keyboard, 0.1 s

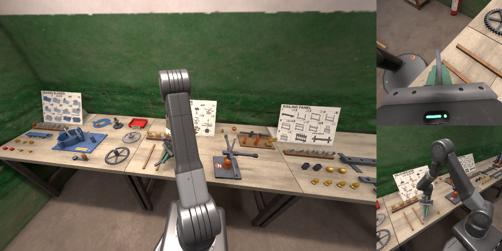R -158 657 493, -52 74 -42, -62 0 78, 11. Base. Head 7 38. Camera 736, 0 61 79, 100 0 0

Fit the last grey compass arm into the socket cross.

> d14 r4 s1 q6 x11
